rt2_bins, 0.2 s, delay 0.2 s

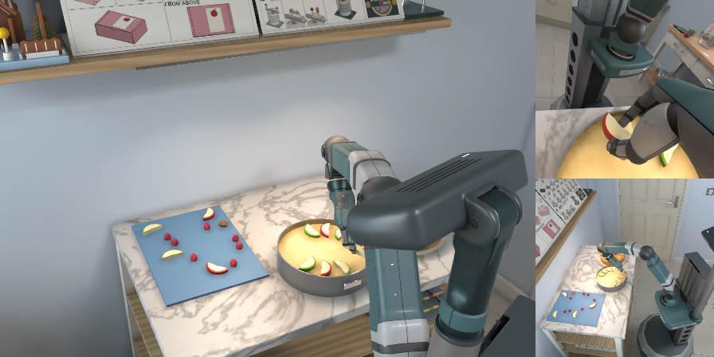R 373 -293 101, -22 -16 -96, -50 87 -3, 11, tips 15 28 124, 15 64 125, 6 44 68. Base. Camera -200 635 894, 59 -63 -50, -72 -69 1

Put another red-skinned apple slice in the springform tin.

0 129 128 117 131 127 133 255 128 128 128 128 128 128 128 128 128 128 128 128
